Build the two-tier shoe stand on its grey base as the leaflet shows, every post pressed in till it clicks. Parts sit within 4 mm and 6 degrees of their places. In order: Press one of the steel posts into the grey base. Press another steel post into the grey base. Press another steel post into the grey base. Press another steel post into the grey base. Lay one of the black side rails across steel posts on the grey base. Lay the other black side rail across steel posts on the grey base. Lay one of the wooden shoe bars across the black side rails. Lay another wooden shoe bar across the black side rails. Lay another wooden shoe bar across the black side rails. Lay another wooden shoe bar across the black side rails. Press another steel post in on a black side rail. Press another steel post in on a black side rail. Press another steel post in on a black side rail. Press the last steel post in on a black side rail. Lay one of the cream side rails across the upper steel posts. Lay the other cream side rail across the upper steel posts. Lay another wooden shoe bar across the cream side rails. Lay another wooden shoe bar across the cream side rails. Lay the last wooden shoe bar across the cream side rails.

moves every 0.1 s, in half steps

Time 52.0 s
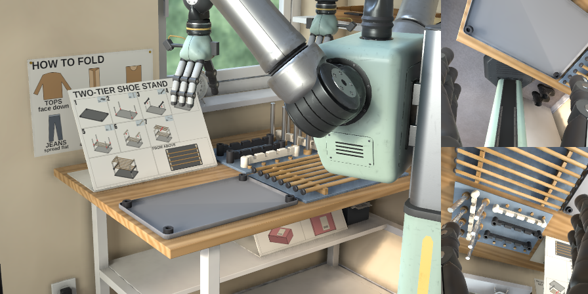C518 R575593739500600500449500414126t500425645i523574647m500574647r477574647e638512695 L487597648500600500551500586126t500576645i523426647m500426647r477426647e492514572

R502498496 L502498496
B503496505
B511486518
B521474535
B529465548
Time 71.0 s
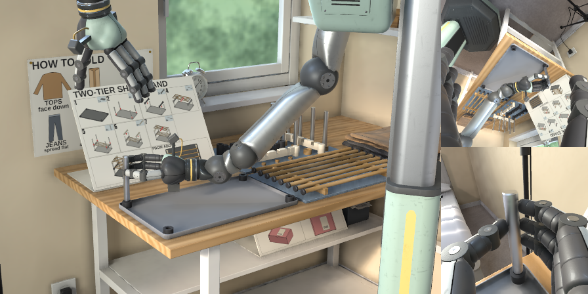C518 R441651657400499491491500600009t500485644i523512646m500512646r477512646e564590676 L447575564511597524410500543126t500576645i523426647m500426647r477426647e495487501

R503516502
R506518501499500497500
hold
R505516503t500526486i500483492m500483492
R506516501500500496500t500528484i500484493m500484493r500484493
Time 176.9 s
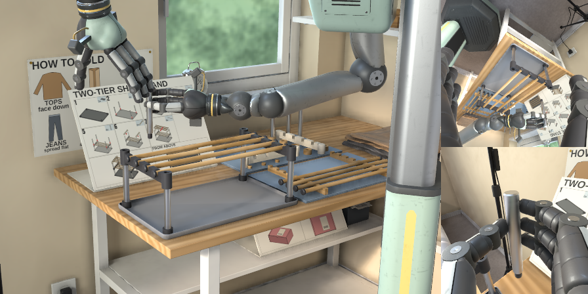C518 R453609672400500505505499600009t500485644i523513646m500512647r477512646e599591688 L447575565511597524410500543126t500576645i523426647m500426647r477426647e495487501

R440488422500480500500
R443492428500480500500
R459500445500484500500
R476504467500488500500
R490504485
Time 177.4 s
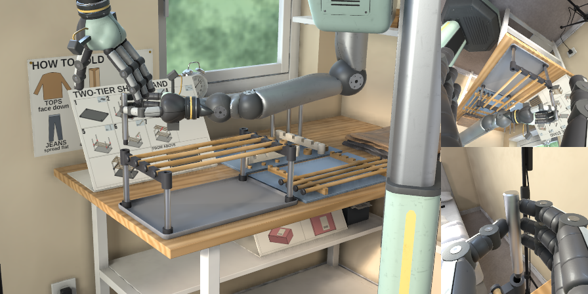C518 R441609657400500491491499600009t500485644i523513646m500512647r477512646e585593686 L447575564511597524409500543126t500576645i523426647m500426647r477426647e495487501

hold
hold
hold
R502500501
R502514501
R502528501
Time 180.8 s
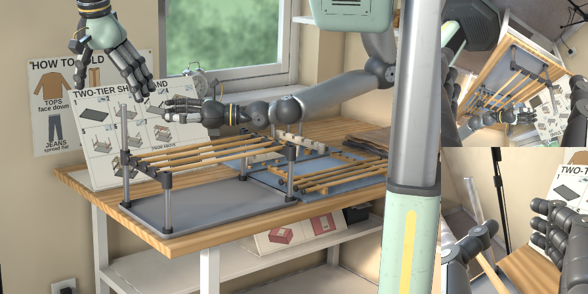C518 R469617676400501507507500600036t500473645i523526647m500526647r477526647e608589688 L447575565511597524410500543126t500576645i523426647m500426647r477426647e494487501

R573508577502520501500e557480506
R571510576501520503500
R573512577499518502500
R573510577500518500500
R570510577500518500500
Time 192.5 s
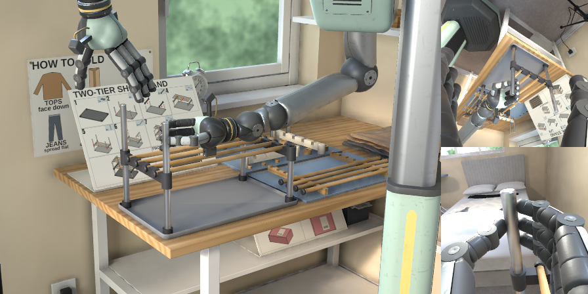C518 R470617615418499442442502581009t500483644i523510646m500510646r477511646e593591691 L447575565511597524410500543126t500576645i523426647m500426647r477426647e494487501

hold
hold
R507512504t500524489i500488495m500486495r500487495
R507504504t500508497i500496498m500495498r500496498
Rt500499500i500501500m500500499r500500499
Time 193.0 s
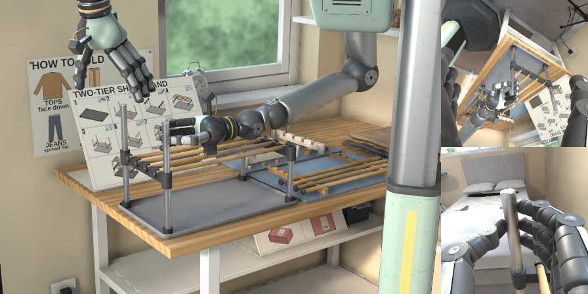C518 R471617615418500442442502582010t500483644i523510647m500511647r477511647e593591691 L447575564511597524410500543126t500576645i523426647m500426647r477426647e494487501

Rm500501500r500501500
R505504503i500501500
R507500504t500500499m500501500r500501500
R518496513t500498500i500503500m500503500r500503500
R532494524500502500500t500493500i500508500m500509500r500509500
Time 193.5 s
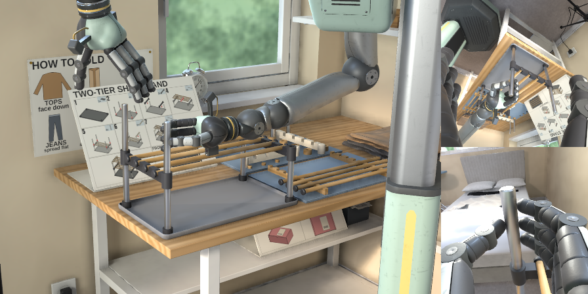C518 R472617616419501442442502582015t500480644i523512647m500513647r477513646e595591693 L447575564511597524410500543126t500576645i523426647m500426647r477426647e494487501

R541492536499506502500t500488500i500513500m500513500r500512500
R546490548499512502500t500490500i500512500r500511500
R548494568500518500500t500495500
R549500585500524500500t500499500
R550504595499526502500t500501500
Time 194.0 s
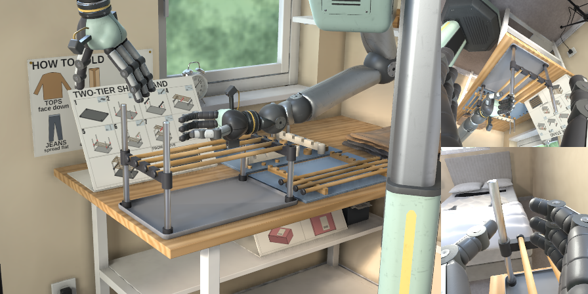C518 R484616632412502453453502588037t500471645i523526647m500526647r477526647e612586697 L447575565511597524410500543126t500576645i523426647m500426647r477426647e494487501

R547506596499526502500e565470516
R544506597502526501500e557470513
R543508598502526501500t500501500e556470508
R544510597499526502500e550472502
R543512598499526502500
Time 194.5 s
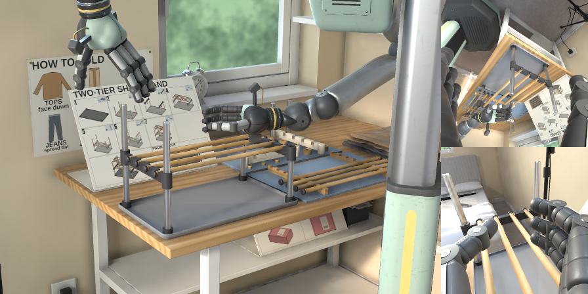C518 R496618658403501475475501597037t500472645i523526647m500526647r477526647e628578701 L447575565511597524410500543126t500576645i523426647m500426647r477426647e494487501

R543510599500526500500
R543510599500526500500
R543512598499528502500
R543512599500528500500
R542510597500526500500
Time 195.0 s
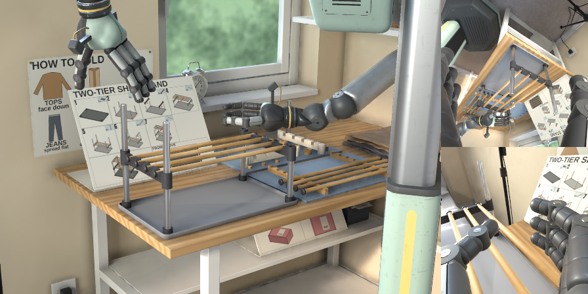C518 R507621685400501499499501600037t500472645i523526647m500526647r477526647e639570698 L447575565511597524410500543126t500576645i523426647m500426647r477426647e494487501

R542510597502526501500
R543512599502526501500e518488485
R543512596499526502500e514492485
R542510597499526502500e510496483
R543510599500528500500e508498479
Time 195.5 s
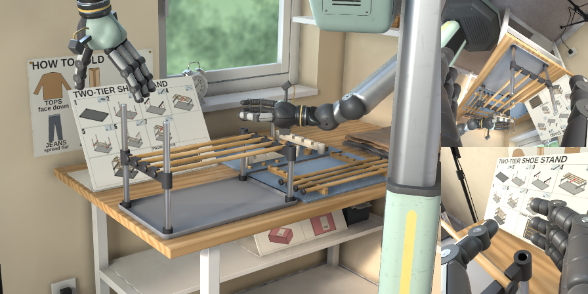C518 R518624712402501522522501598036t500472645i523526647m500526647r477526647e644567695 L447575565511597524410500543126t500576645i523426647m500426647r477426647e494487501

R542510597500528500500
R542512597500526500500
R542512597500526500500
R542512597500526500500
R542510597500526500500
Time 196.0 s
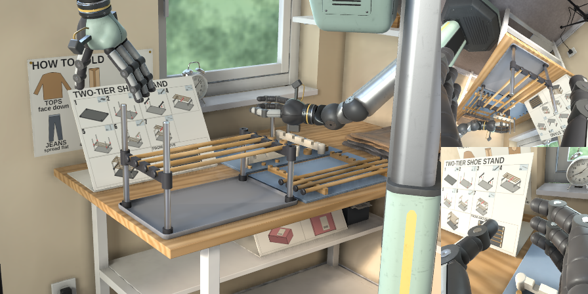C518 R529627739410500544544501590036t500472645i523526647m500526647r477526647e644568690 L447575565511597524410500543126t500576645i523426647m500426647r477426647e494487501

R541510599500526500500e487514494
R540510596500526500500e482516499
R541510599500528500500e478518498
R542514597500528500500
R539516598501526498500
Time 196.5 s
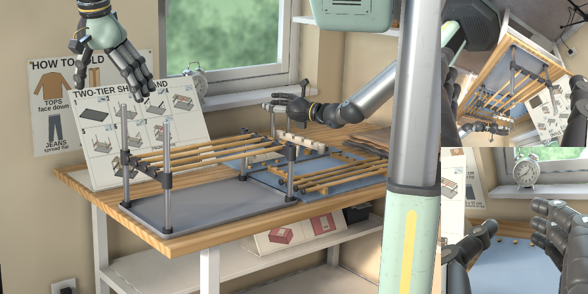C518 R541630766424500565565501576036t500472645i523526647m500526647r477526647e639572689 L447575565511597524410500543126t500576645i523426647m500426647r477426647e494487501

R537522597501528498500
R536526596500528500500
R530536593500530500500
R525544590500530500500
R519556581500530500500
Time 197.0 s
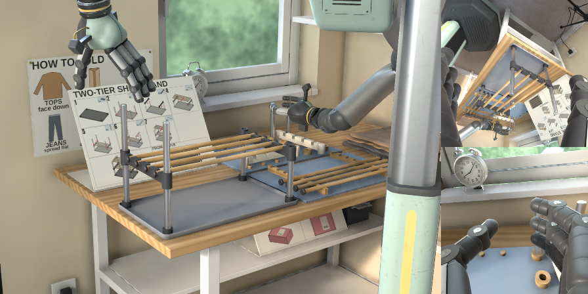C518 R550638792443499582582500557036t500472645i523526647m500526647r477526647e624582691 L447575565511597524410500543126t500576645i523426647m500426647r477426647e494487501

R511562567500528500500
R502556543500522500500
R498540522498514499500
R500520507498508499500
hold
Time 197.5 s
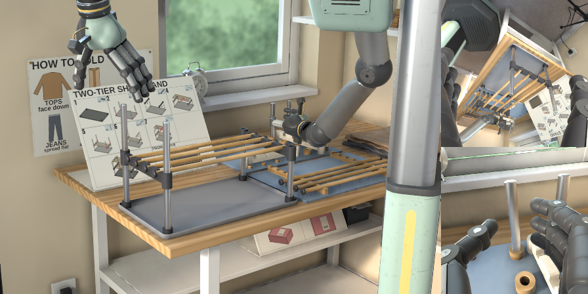C518 R551650803457499590590500543036t500472645i523526647m500526647r477526647e603589695 L447575565511597524410500543126t500576645i523426647m500426647r477426647e494487501

hold
hold
R489498522t500501500i500498500m500498500r500498500
R479496543t500505500i500495500m500494500r500495500
R478494548
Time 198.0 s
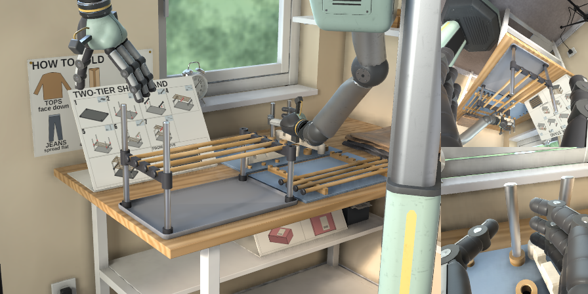C518 R549650807457499590590500543034t500473645i523525647m500524647r477525647e600589698 L447575564511597524409500543126t500576645i523426647m500426647r477426647e494487501

R485498537i500495500m500494500r500495500
R492498521t500505500i500495500m500494500r500495500
Rt500504500i500495500m500494500r500495500
Rt500504500i500495500m500494500r500495500
Rt500504500i500495500m500494500r500495500
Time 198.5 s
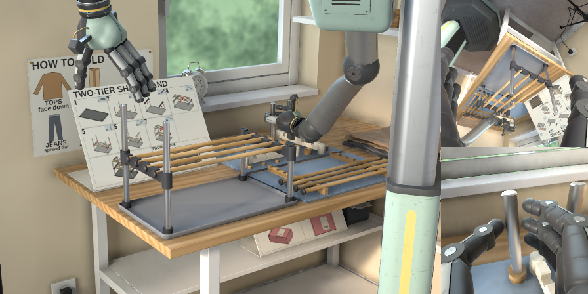C518 R547650813458499591591500542019t500479645i523517647m500516647r477518647e597588702 L447575565511597524410500543126t500576645i523426647m500426647r477426647e495487501

Rt500504500i500495500m500494500r500495500
Rt500504500i500495500m500494500r500495500
Rt500499500i500495500m500499499r500495500
Rt500499500i500494500r500495500
R503500499i500494500r500499500
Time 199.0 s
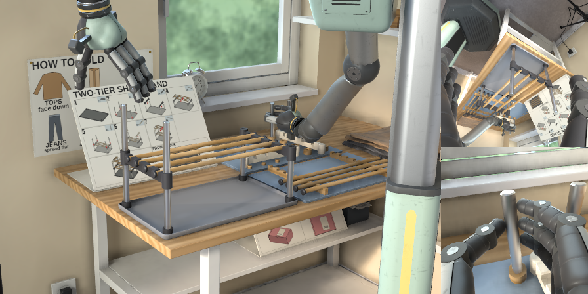C518 R547650812458500591591500542014t500480645i523511647m500512647r477512647e597588702 L447575565511597524410500543126t500576645i523426647m500426647r477426647e494487501

Ri500494500
Rt500513495i500495497m500494498r500494497
Rt500525489i500489494m500488495r500487494
R502490501t500533482i500485491m500483493r500483492
R502470501t500531483e538494499
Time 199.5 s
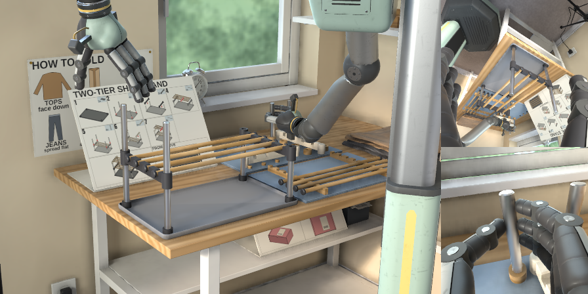C518 R547649812458500591591500542010t500482644i523509647m500510646r477510646e597588702 L447575565511597524410500543126t500576645i523426647m500426647r477426647e494487501

R501450494500496500500t500530484i500483492e564490494
R500438484500492500500
R493436461500486500500t500529485
R485442432502480501500
R478454412502476501500
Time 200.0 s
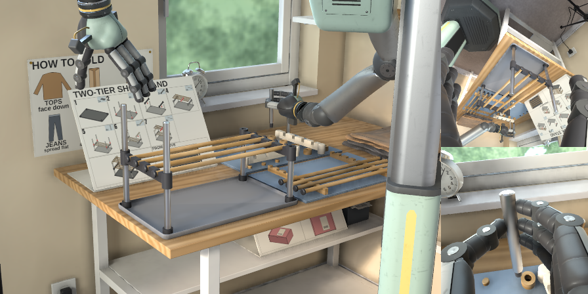C518 R544635804449500586586500551010t500483644i523509647m500510646r477511646e618584697 L447575565511597524410500543126t500576645i523426647m500426647r477426647e495487501

R476462404502474501500e569470478
R477466402502476501500e561468483
R476468404500476500500e554470484
R476470404500476500500e547470484
R477470402502476501500e543470486
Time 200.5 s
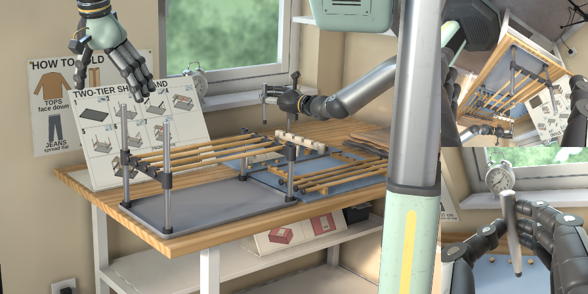C518 R537626777431501573573500569010t500483644i523509647m500510646r477511646e635575691 L447575565511597524410500543126t500576645i523426647m500426647r477426647e494487501

R476468404502476501500e540472491
R476468404502476501500e537472497
R476470404500476500500
R478470405499476502500
R476470404501476503500
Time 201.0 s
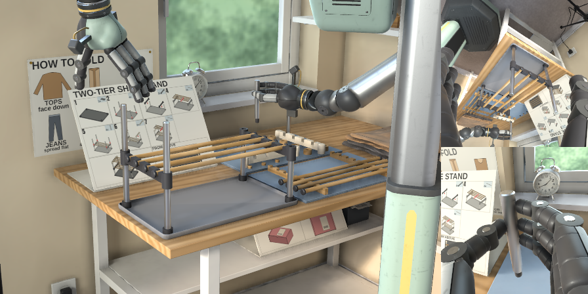C518 R529618750417501556556500583010t500483644i523509647m500510646r477511646e645567689 L447575565511597524410500543126t500576645i523426647m500426647r477426647e494487501

R476470404502476501500
R476470404500476500500
R478470405500476500500e516478516
R477474407500476500500e511482521
R476476411500476500500e508488519
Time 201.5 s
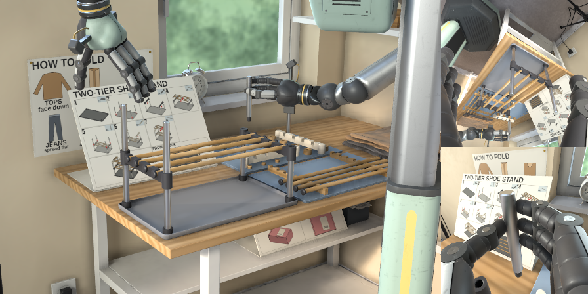C518 R522610723407501537537500593010t500483644i523509647m500510646r477511646e650562692 L447575565511597524410500543126t500576645i523426647m500426647r477426647e494487501

R482486426499480502500t500528485m500483492e502494515
R489498449499484502500e498498515
R494502471502488501500e496500511
hold
hold
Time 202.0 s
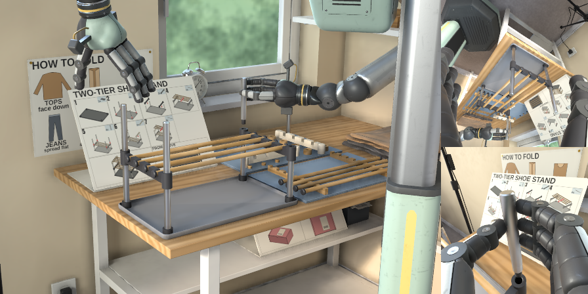C518 R518609711403500525525499597010t500483644i523509647m500510646r477510646e650561694 L447575565511597524410500543126t500576645i523426647m500426647r477426647e494487501

hold
R503504502497500501500
R505508503493500503500
R505516503
R505528503497500501500
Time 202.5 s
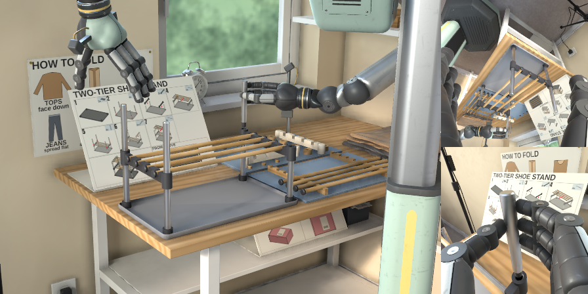C518 R519612711403500525525502597010t500483644i523509647m500510646r477510646e649562694 L447575565511597524410500543126t500576645i523426647m500426647r477426647e494487501

R503534502
R502536501
R502530501
R504524500
R504520500t500529484m500485493
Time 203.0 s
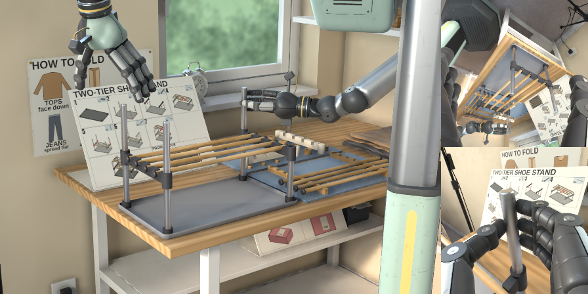C518 R519616711403498525525503597010t500483644i523509647m500510646r477510646e646565692 L447575564511597524410500543126t500576645i523426647m500426647r477426647e494487501

R504516500
R506516501
hold
hold
R505514499499500495500
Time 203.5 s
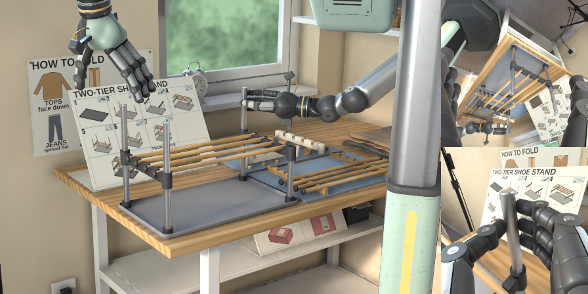C518 R519616711403498525525503597010t500483644i523509647m500510646r477510646e646565692 L447575564511597524410500543126t500576645i523426647m500426647r477426647e494487501

hold
hold
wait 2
R506506501t500516494i500491497m500492497r500491497
R506500501t500499500i500499500m500499500r500499500
R504498500i500501500m500501500r500501500
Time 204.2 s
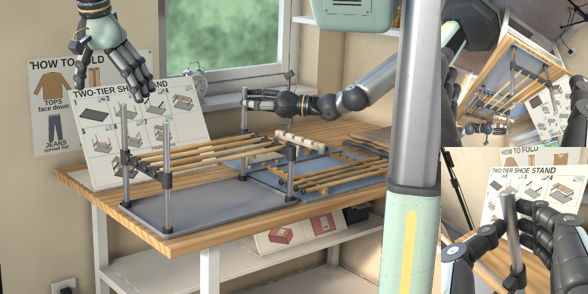C518 R519616711403500525525503597011t500482644i523510647m500511646r477511647e647564692 L447575564511597524410500543126t500576645i523426647m500426647r477426647e494487501

hold
Rt500500499i500501499m500501499r500501499
R507500500i500501500m500501500
R521498496t500496500i500505500m500505500r500505500
R536496494t500490500i500513499m500512500r500512500
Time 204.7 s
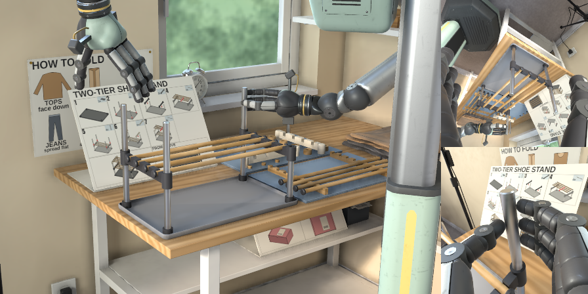C518 R521616711403501525525503597015t500480644i523512647m500513646r477513646e648563692 L447575565511597524410500543126t500576645i523426647m500426647r477426647e494487501

R547494500500504500500t500487500i500516499m500515500r500514500
R552496515500510500500t500488501i500515500m500514501r500513501
R551506543502518501500t500493500r500508500
R551520570502522501500
R544528585500522500500t500500501m500502500r500502500
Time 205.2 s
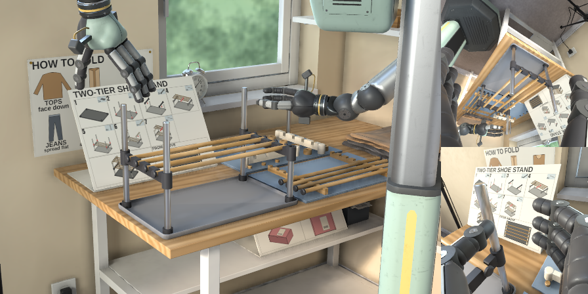C518 R534617719407501536536502593044t500467645i523529647m500529647r477529647e653558687 L447575564511597524410500543126t500576645i523426647m500426647r477426647e494487501

R541532590500522500500t500502501e489516487
R539532591500522500500t500502500e483522490
R538534593500524500500e479526488
R537534590500522500500
R535536589500522500500
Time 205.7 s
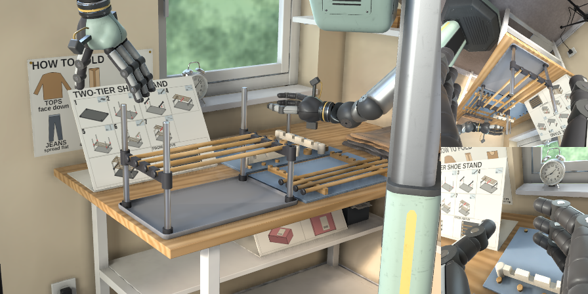C518 R544626744416500554554502584043t500469645i523530647m500530647r477529647e649564684 L447575565511597524410500543126t500576645i523426647m500426647r477426647e494487501

R537534590501522498500
R535534589501522498500
R536534592500522500500
R535534589500522500500
R537534590500522500500e459532517
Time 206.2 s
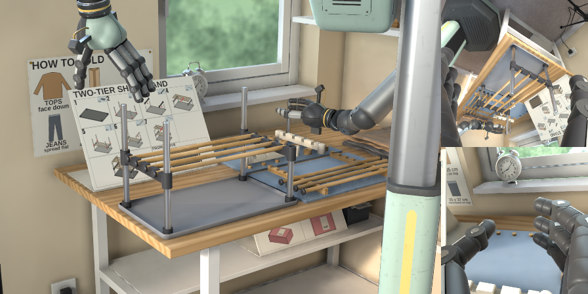C518 R554635769428500569569501572043t500469645i523530647m500530647r477529647e639573684 L447575565511597524410500543126t500576645i523426647m500426647r477426647e494487501

R537534590500522500500
R536534592501522498500
R534534591499522497500
R531532591498522499500
R529532592500522500500
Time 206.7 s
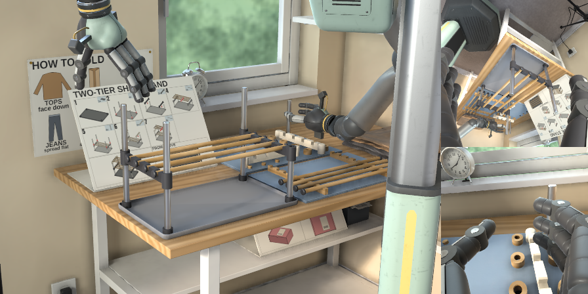C518 R563644794443500582582501557043t500469645i523530647m500530647r477529647e625582691 L447575565511597524410500543126t500576645i523426647m500426647r477426647e494487501

R524530589500522500500
R516524582498520499500
R506514564498516499500
R500508542498512499500
R499502521
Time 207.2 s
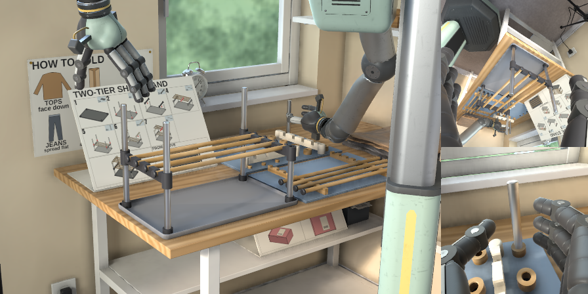C518 R567650813456500590590501544043t500469645i523530647m500530647r477529647e608586701 L447575565511597524410500543126t500576645i523426647m500426647r477426647e494487501

hold
hold
hold
hold
hold
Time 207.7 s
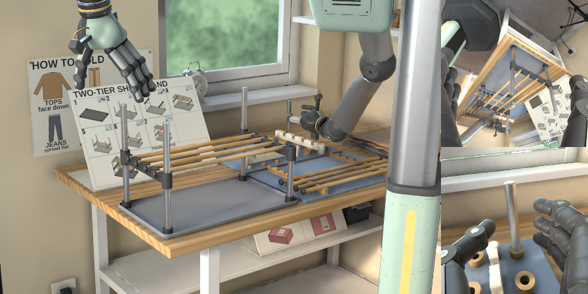C518 R567650814457500590590500543043t500469645i523530647m500530647r477529647e608586702 L447575565511597524410500543126t500576645i523426647m500426647r477426647e494487501

R489500522503502499500t500503500i500496500m500496500r500496500
R480500541t500505500i500495500m500495500r500495500
R477498547i500495500m500495500r500495500
R485500537t500504500i500495500m500495500r500495500
R492500521t500504500i500495500m500495500r500495500
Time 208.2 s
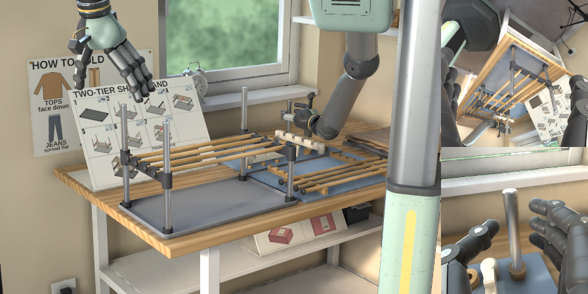C518 R562650823458499591591499542033t500473645i523524647m500524647r477524647e598586710 L447575565511597524410500543126t500576645i523426647m500426647r477426647e494487501

Rt500504500i500495500m500495500r500495500
Rt500504500i500495500m500495500r500495500
Rt500504500i500495500m500495500r500495500
Rt500504500i500495500m500495500r500495500
Rt500504500i500495500m500495500r500495500
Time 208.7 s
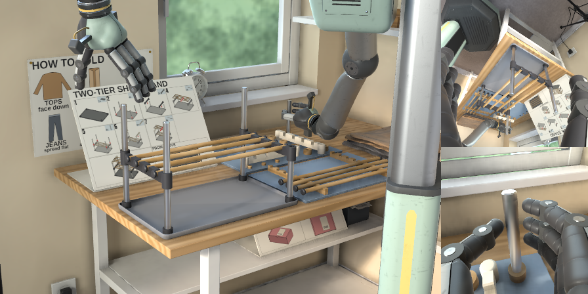C518 R562650823458499591591500542021t500479645i523517647m500517647r477517647e597586711 L447575565511597524410500543126t500576645i523426647m500426647r477426647e495487501

Rt500504500i500495500m500494500r500495500
Rt500504500i500495500m500494500r500495500
Rt500504501i500495500m500494500r500495500
Rt500499501i500495500m500494500r500494500
Rt500499500i500497500m500500499r500499500
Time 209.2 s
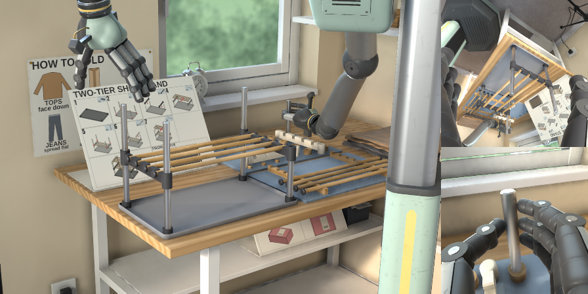C518 R562650823458499591591500542013t500480646i523511647m500511648r477511648e597586711 L447575565511597524410500543126t500576645i523426647m500426647r477426647e494487501

Rt500513495i500494497m500494497r500494497
R502494501t500526487i500490495m500489494r500489494
R502478501t500533481i500485492m500483492r500484492
R501462498t500531483
R504456493500498500500r500484493e561490483
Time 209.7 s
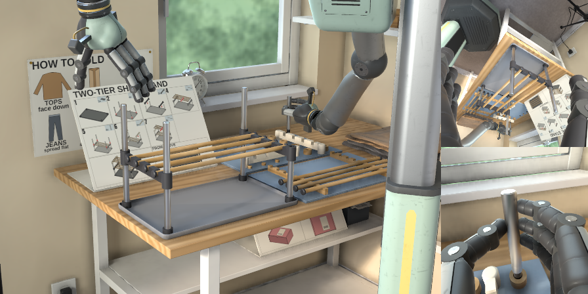C518 R562645823458500591591500542009t500483644i523511646m500511646r477511646e603585708 L447575565511597524410500543126t500576645i523426647m500426647r477426647e494487501

R506454483503496499500t500529484e563486484
R506458455503488499500i500484493
R509464426504480500500
R511464411505470503500
R507464411506464506500
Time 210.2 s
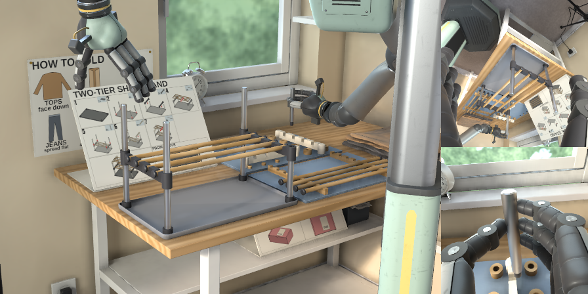C518 R563634806442497582582499558009t500483644i523510646m500511646r477511646e625580700 L447575565511597524410500543126t500576645i523426647m500426647r477426647e494487501

R503472418505462508500
R499478425507462509500
R498480433507462509500
R498484438505462510500
R496486441504462512500
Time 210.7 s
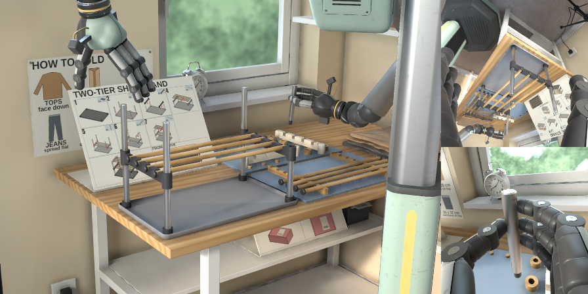C518 R561629787419489557557501582009t500483644i523511646m500511646r477511646e636573697 L447575565511597524410500543126t500576645i523426647m500426647r477426647e494487501

R495486443504462512500
R496486441505462510500
R496486441504462509500
R494486440504464509500
R494486436505464508500
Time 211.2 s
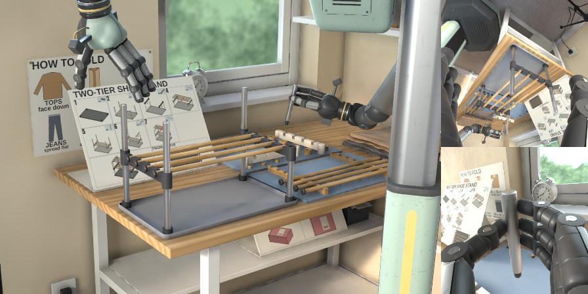C518 R559625769406479526527502596009t500483644i523511646m500511646r477511646e638570701 L447575565511597524410500543126t500576645i523426647m500426647r477426647e494487501

R494484433503462507500
R492482428503460507500
R493480423504460505500
R492480420503462502500
R492480416503462499500
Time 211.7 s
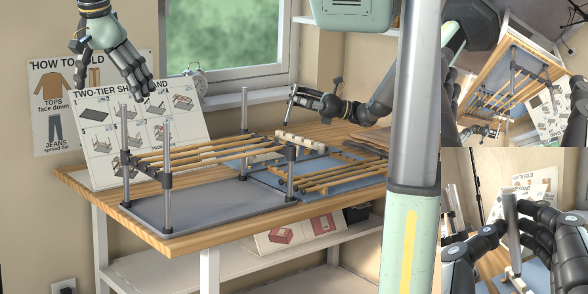C518 R556621748403476492492499600009t500483644i523511646m500511646r477511646e642564708 L447575565511597524410500543126t500576645i523426647m500426647r477426647e494487501

R493478411504462498500
R493478407504462498500
R491478403505462496500e498452566
R490476401506462494500i500484492r500483492
R491474399504462493500
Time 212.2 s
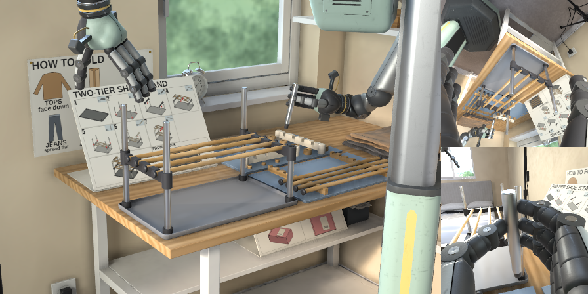C518 R554615722411481458458497591009t500483644i523511646m500511646r477511646e644551724 L447575565511597524410500543126t500576645i523426647m500426647r477426647e494487501

R491476394503464490500
R493476395504466489500
R492476397506466490500
R491478394506466490500
R488480395507466488500
